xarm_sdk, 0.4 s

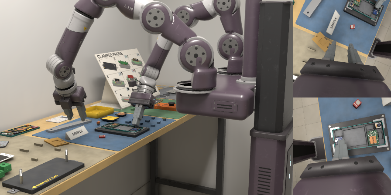R 392 -20 35, -1 56 -83, 100 1 0, 0. L 476 243 111, 14 -53 -84, -97 -25 -1, 39. Base. Camera -399 1338 455, 47 -86 -20, -88 -48 0
right.set_servo_cartesian([391.7, -20.0, 34.6, -179.8, -34.1, 90.4])
right.set_gripper_position(0)
left.set_servo_cartesian([476.1, 242.9, 111.4, -179.2, -33.1, -76.2])
left.set_gripper_position(353)
base.move(0.0, 0.0, 0.0)

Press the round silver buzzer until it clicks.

right.set_servo_cartesian([390.3, -19.9, 21.0, -179.9, -34.0, 90.5])
left.set_servo_cartesian([475.2, 242.9, 111.7, -179.2, -33.1, -76.2])
